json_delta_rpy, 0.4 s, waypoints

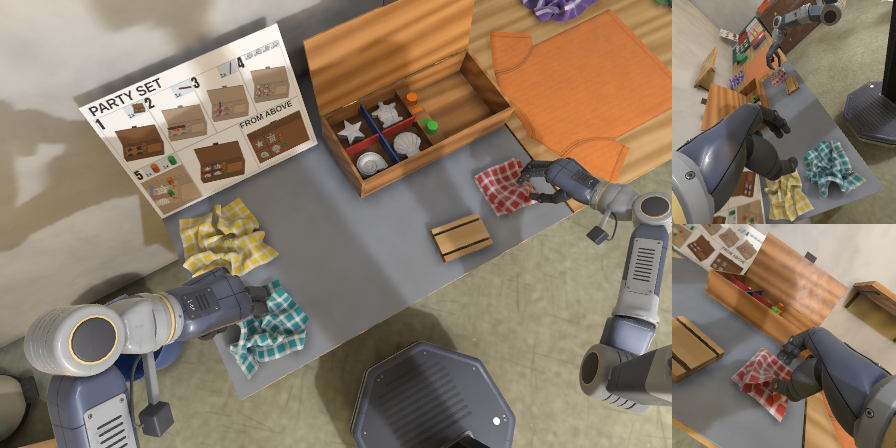R 439 -375 78, 35 22 -91, 91 15 39, 30, tips 15 25 124, 23 69 126, 6 69 126, -10 40 66, -21 39 60. L 432 277 323, 1 0 -100, -1 100 0, 40, tips 14 -20 124, 24 -74 125, 7 -74 125, -10 -40 66, -22 -39 60. Base. Camera 303 173 946, 29 -14 -95, -47 -88 -1

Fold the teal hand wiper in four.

{"right": {"position": {"x": 44.8, "y": 3.2, "z": 30.3}, "rotation": {"roll": -12.7, "pitch": 18.6, "yaw": -8.1}, "thumb": {"thumb_x": 0.1, "thumb_y": -0.2, "thumb_z": 0.0}, "index": {"index_x": 0.0, "index_y": 0.1, "index_z": 0.0}, "middle": {"middle_x": 0.0, "middle_y": 0.1, "middle_z": 0.0}, "ring": {"ring_x": 0.0, "ring_y": 0.1, "ring_z": -0.5}, "little": {"little_x": 0.6, "little_y": 0.1, "little_z": -0.5}}, "left": {"position": {"x": -0.1, "y": -0.2, "z": 0.3}, "thumb": {"thumb_x": 0.2, "thumb_y": -0.6, "thumb_z": 0.4}, "index": {"index_x": 0.0, "index_y": 0.3, "index_z": 0.0}, "middle": {"middle_x": 0.0, "middle_y": 0.4, "middle_z": -0.1}, "ring": {"ring_x": 0.0, "ring_y": 0.1, "ring_z": 0.0}, "little": {"little_x": 0.2, "little_y": 0.0, "little_z": 0.1}}, "base": {"forward": 0.0, "left": 0.1, "turn_left": 0.0}}
